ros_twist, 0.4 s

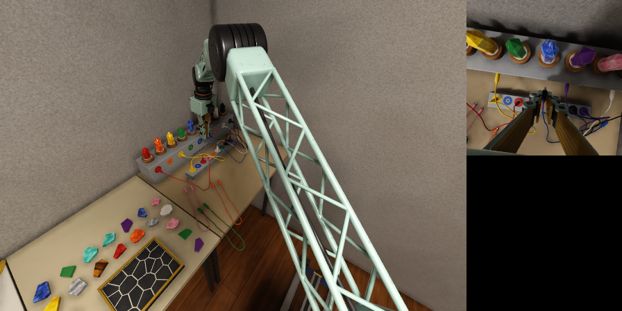R 1009 341 153, 5 7 -100, 79 -61 0, 11. Base. Head -2 40. Camera 65 207 774, 77 -3 -64, -4 -100 0

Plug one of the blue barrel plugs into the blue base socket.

twist: {linear: {x: 0.005, y: 0.023, z: -0.101}, angular: {x: 0.01, y: -0.01, z: -0.02}}
gripper: {position: 0.000}
cmd_vel: {linear: {x: 0.000, y: 0.000}, angular: {z: 0.000}}
head: {pan: 0.00, tilt: 0.00}
